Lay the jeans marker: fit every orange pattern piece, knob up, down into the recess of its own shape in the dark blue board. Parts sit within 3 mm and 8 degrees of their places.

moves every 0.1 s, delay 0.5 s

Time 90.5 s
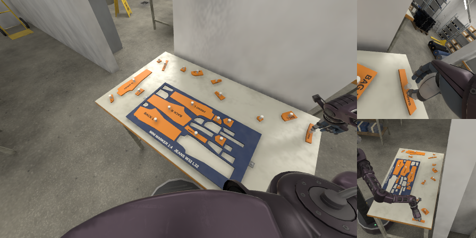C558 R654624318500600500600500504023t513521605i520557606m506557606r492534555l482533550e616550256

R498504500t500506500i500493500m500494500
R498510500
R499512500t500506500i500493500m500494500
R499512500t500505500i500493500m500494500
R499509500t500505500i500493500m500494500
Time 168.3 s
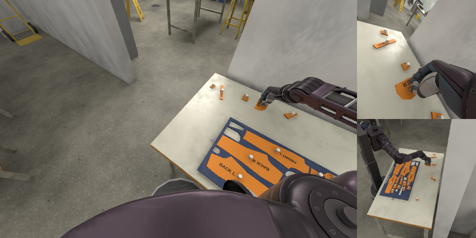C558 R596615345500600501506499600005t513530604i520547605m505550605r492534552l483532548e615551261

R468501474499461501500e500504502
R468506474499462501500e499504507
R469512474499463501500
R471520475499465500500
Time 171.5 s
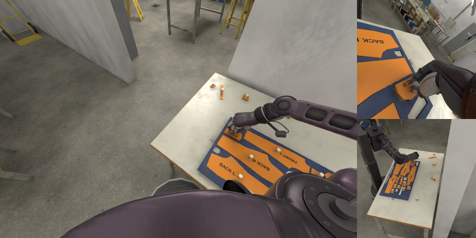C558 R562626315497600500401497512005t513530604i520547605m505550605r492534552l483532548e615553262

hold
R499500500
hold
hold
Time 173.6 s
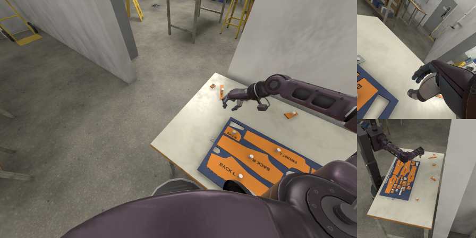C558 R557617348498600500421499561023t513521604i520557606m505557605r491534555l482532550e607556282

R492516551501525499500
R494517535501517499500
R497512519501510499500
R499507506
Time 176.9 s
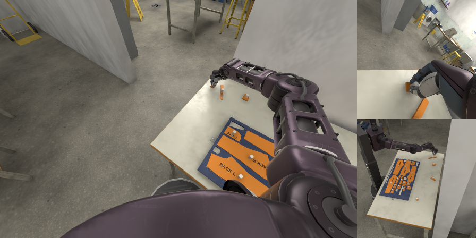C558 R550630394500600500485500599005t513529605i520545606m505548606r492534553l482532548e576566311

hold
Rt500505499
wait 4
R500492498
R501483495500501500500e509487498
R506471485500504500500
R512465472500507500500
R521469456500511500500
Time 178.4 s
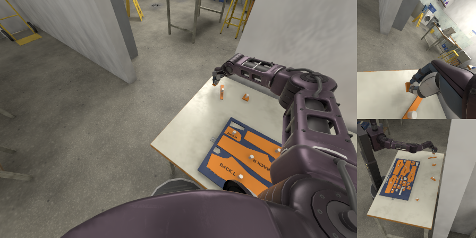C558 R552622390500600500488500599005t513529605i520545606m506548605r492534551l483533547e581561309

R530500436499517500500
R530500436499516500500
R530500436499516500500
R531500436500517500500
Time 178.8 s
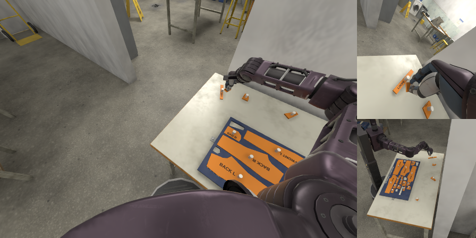C558 R564614368500600501509499600005t513529605i520545606m506548605r492534551l483533547e599555293

R531500436500517500500
R530500437499517500500
R530500437499517500500e501491435
R531500437499517500500e494492432
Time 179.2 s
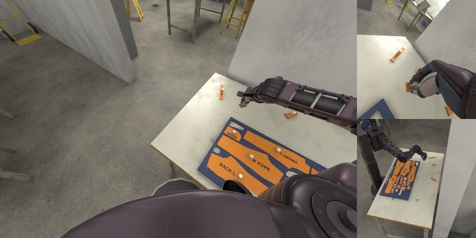C558 R577614342500600501532499595005t513529605i520545606m506548605r492534551l483533547e611554272

R530500437499516500500e487490431
R531500437499516500500
R530500440499516500500
R528500444499516500500
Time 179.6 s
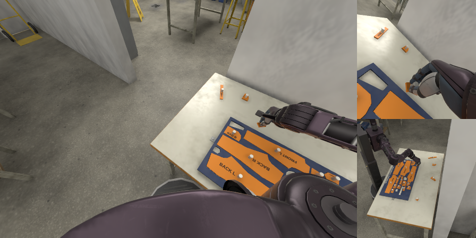C558 R590614316500600501554499584005t513529605i520545606m506548605r492534551l483533547e617548248

R523500450499514500500
R515502465499509499500
R508504482500505499500
R503504494
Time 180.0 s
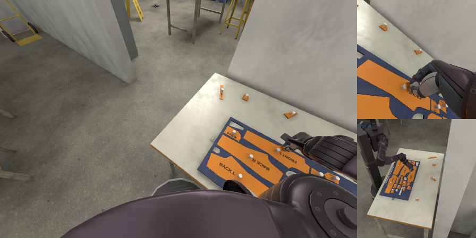C558 R603614290500600501573500569005t513529605i520545606m506548605r492534551l483533547e612544219

R501501499e500496502
R499500500499500500500e501497502
Re501499502
R499499501
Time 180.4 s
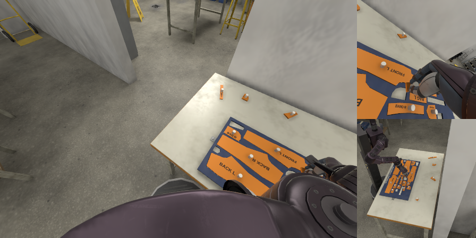C558 R612615272500600501583500556005t513529605i520545606m506548605r492534551l482533547e601538201

hold
B500500499
R499500501 B498495490
B496487473
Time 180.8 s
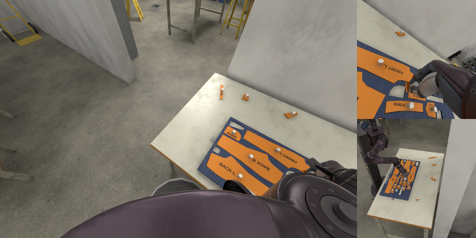C558 R613616271500600500584500555005t513529605i520545606m506548605r492534551l482533547e601537199

B493479455
B492474443
B491471439
B491473443
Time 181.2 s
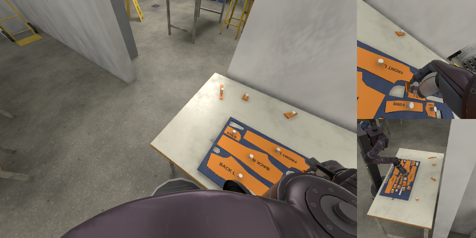C558 R613615271500600500584500555005t513529605i520545606m506548605r492534551l483533547e601537200

B492479454
B495486469
B498494487
hold
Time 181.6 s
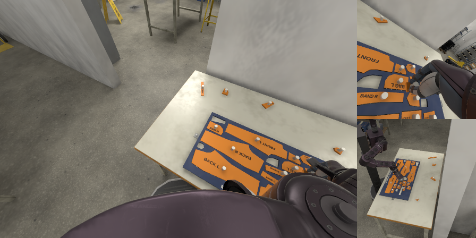C558 R613616271500600500584500555005t513529605i520545606m506548605r492534551l482533547e600537202

hold
hold
hold
hold
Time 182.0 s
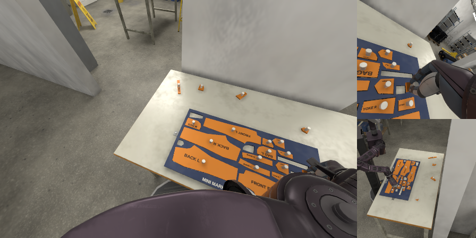C558 R612616271500600500584500555005t513529605i520545606m506548605r492534551l482533547e599537201

hold
hold
R498504503500501500500
R498510504
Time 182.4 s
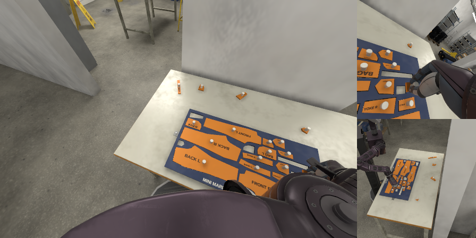C558 R613615271500600500584500555005t513529605i520545606m506548605r492534551l483533547e601537199

R498518504500501500500e509512511
R498523503e511510515
R498520502e509508512
R499513501
hold
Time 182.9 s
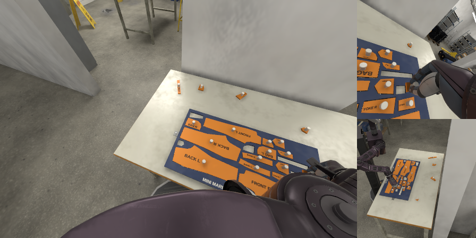C558 R613616271500600500584500554005t513529605i520545606m506548605r492534551l483533547e601538200

hold
hold
R499500501
hold
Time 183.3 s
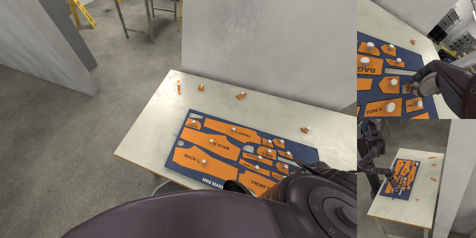C558 R613625272500600500585500553005t513529605i520545606m506548605r492534551l483533547e605542205

hold
hold
hold
hold
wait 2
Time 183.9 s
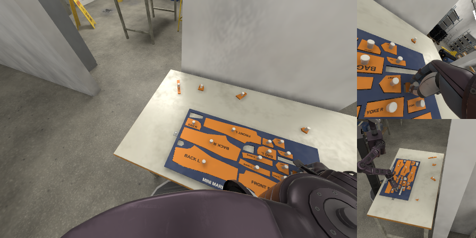C558 R613626272500600500585500553005t513529605i520545606m506548605r492534551l482533547e605543205

R498500502
hold
R499500502
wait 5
R499501500
R499502500
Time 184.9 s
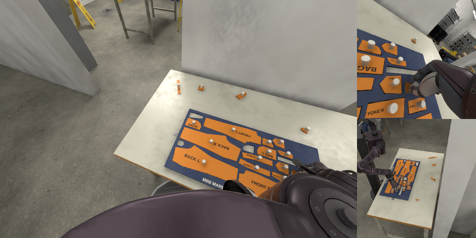C558 R613626272500600500585500553005t513529605i520545606m506548605r492534551l482533547e605543205

R499504500
R499507500
R499506501
R499503501
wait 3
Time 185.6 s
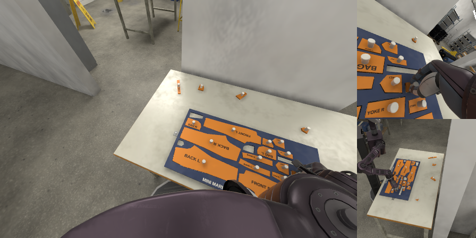C558 R613627272500600500585500553005t513529605i520545606m506548605r492534551l483533547e606544205

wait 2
Rt500503500i500499500m500499500
R499499501t500499500i500499500m500499500
Rt500498500i500502500m500502500
R499497501t500496500i500504500m500504500
R499491500t500491499i500512499m500510499r500500501l500500501
R498484500t500494500i500511500m500508500r500500502
R499476501m500504500
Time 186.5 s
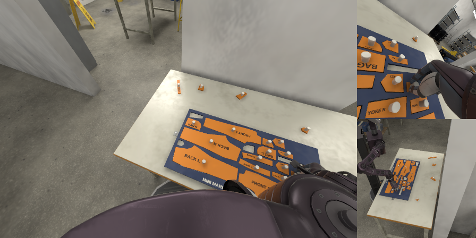C558 R613629272500600500585500553006t513529605i520545606m506549606r492534551l482533547e606545206

R501474504t500500499r500500502l500500502
R507482513t500501500r500500502
R516493523
R526499536l500500501
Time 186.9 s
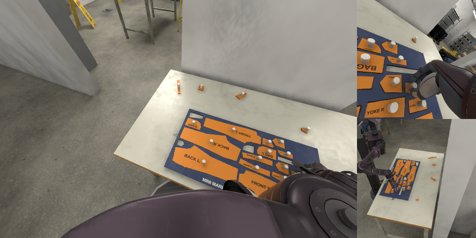C558 R613626272500600500585500553018t512523605i520552605m506555605r492534552l482533547e605544205

R534500546r500500501
R537500551
R537499552500500499500
R537499553e514516546
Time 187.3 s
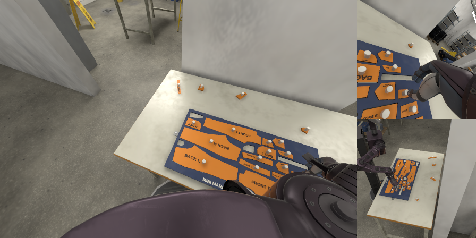C558 R615618275500600500585500553023t512521605i520557606m506557605r492534554l482533549e605537205

R537501552
R535507549
R532514543
R521514529
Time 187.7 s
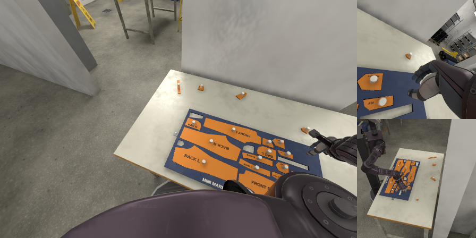C558 R629618294499600500585501553023t512522605i520557606m506557605r492534555l482533550e612539220

R511511515
R504506505
hold
hold
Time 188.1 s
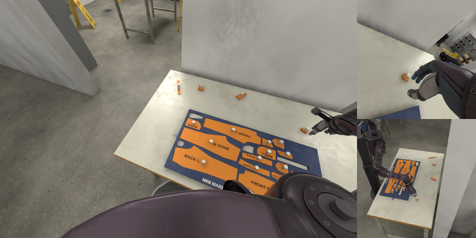C558 R644620315499600500585501553023t512522605i520557606m506557605r492534556l482533550e616545239

hold
hold
hold
hold
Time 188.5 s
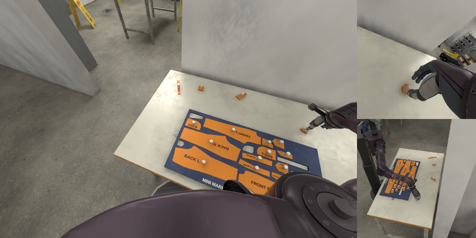C558 R649625321500600500585500553023t512522605i520557606m506557605r492534556l482533550e616549249

R499499499
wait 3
R499504500t500506500i500494500m500494500
R500510499
R500513499t500506500i500493500m500494500
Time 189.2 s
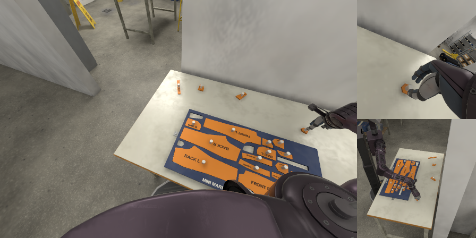C558 R649624321500600500585500553023t512522605i520557606m506557605r492534556l482533550e616548249

R499512500t500506500i500493500m500494500
R499508500t500506500i500493500m500494500
R499505500t500502499i499497499m500498499
R499502500t501506497i499497498m500499498r500500499l500500499
R499501500r500500497l501500498
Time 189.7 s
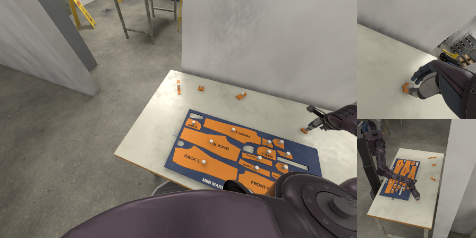C558 R649627321500600500585500553013t512526605i520552606m506552606r492534556l482533550e616549250

Rt501506498
Rt501504499l501500498
Rr500500498
hold
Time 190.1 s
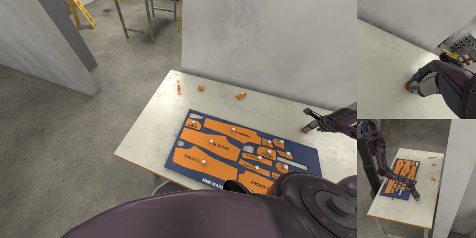C558 R649630321500600500585500553006t512529605i520548606m506548605r492534556l482533550e616550252

hold
Rt501505499i499498499m500499500
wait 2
Ri500498500
hold
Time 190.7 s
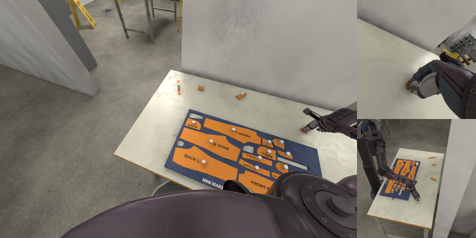C558 R649631321500600500585500553006t512530604i520548605m506548604r492534552l483533547e616550252

hold
hold
hold
hold
R498492500
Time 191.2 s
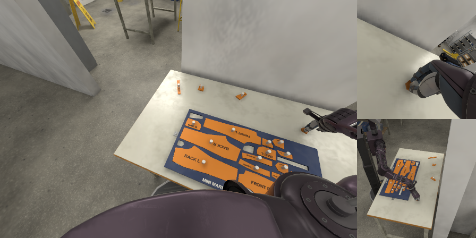C558 R649631321500600500585500553006t513530604i520549606m506548605r492534552l483533547e616550252

R496483500500498500500
R487473498500492500500
R475467497500484500500
R460470496500474500500e499491469
R449478495500466500500
R444488495500462500500
R443496494499461500500
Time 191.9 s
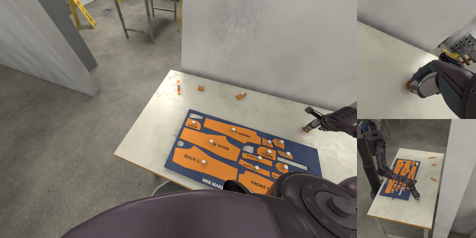C558 R648627321500600500584500554006t513530604i521549606m506548605r492534552l483533547e616549250

R443500494499461501500
R443501494500461501500
R442501495500460501500e499491504
R441501494500460501500e500494508
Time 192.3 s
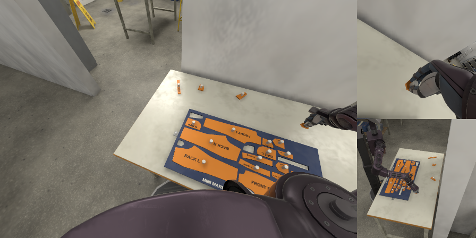C558 R634615319501600500561499579006t513530604i521549606m506548605r492534552l483533547e616544238

R441501494500461501500e501498511
R441501495500461501500e502504516
R441501495499460501500e504511517
R441501495499460501500
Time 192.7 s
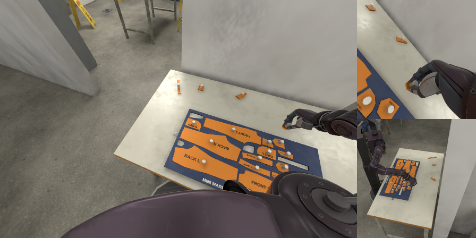C558 R611614316501600500509500600006t513530604i521549606m506548605r492534552l483533547e615539234

R440500494500460501500
R441501494500461501500
R442500494500461500500
R443500495500461500500
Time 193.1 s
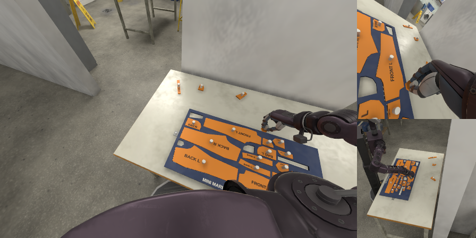C558 R587614314501600501455500589006t513530604i521549606m506548605r492534552l483533547e615537238

R443500495499462500500
R442500494499462501500
R442500494500461501500
R443501494500461500500
